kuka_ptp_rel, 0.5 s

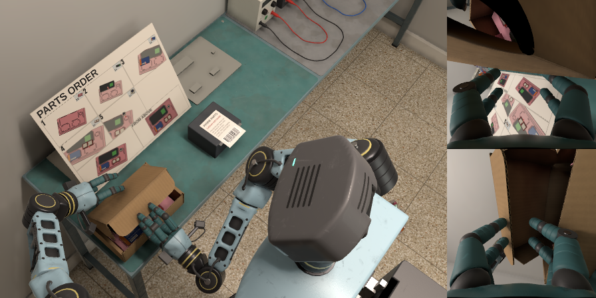R joints 44 2 -121 77 -49 -106 -59, 439 21 113, 98 -1 18, 18 0 -98, 33, tips 19 -30 130, 19 20 130, -19 20 130, -19 -30 131. L joints 67 20 -93 46 137 -55 -118, 578 30 91, 0 -77 -64, 45 57 -68, 64, tips 19 40 131, 19 -41 131, -19 -41 131, -19 41 131. Torso joints 771. Base. Camera 43 306 1247, 28 -43 -86, -77 -64 6

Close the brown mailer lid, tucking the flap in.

R: PTP_REL {A1 -0.74, A2 4.91, A3 6.27, A4 9.79, A5 5.51, A6 5.62, A7 -6.00}
R: GRIP(14.6)
R: SET_thumb({thumb_x 0.0, thumb_y 1.5, thumb_z 0.5})
R: SET_index({index_x 0.0, index_y -1.2, index_z 0.2})
R: SET_middle({middle_x 0.0, middle_y -1.8, middle_z 0.1})
R: SET_ring({ring_x 0.0, ring_y 2.5, ring_z 0.3})
L: PTP_REL {A1 -0.66, A2 0.99, A3 0.69, A4 1.83, A5 -0.92, A6 0.71, A7 -4.48}
L: GRIP(61.6)
L: SET_thumb({thumb_x -0.3, thumb_y 1.6, thumb_z 0.1})
